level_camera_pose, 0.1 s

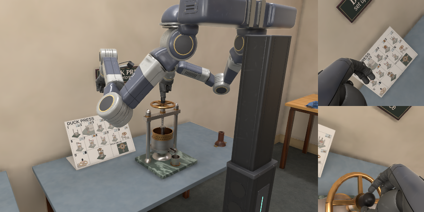R 28 343 1334, -1 100 -1, -19 0 98, 16, tips 14 25 124, 15 69 125, 7 45 63, -10 42 56, -22 41 51. L -234 293 1111, -1 100 1, 36 1 -93, 54, tips 15 -12 124, 24 -82 125, 6 -81 125, -10 -40 66, -21 -39 59. Base. Camera 740, 1 28 96, 100 -2 0
R507586584499600499481500598016t500500500i500500500m500500500r500500500l500500500 L441573528499600501536501407054t500500500i500500500m500500500r500500500l500500500 B500500500

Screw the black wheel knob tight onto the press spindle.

R507586583500600500442500581017t500498500m500499503r500500503l500499502 Lt500501500m500499500r500500499
